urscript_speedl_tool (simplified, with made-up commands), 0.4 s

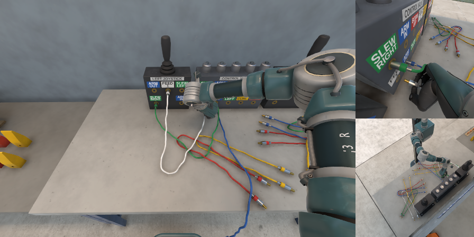R 129 485 500, -16 87 46, 98 17 1, 2, tips 17 35 106, 18 59 108, 6 45 62, -10 43 56, -22 42 51. Base. Head 0 47. Camera 521, 0 73 68, 100 0 0

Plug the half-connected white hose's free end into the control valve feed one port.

speedl(in_tool([0.003, 0.000, 0.002, -0.01, -0.01, 0.00]), a=5)
rq_move(255)
set_thumb([0.002, 0.005, -0.006])
set_index([0.002, -0.004, -0.006])
set_middle([0.000, 0.002, -0.002])
set_ring([0.000, 0.001, -0.002])
set_little([0.000, 0.000, 0.000])
set_base([0.000, 0.000, 0.000])
set_head([0.00, 0.00])
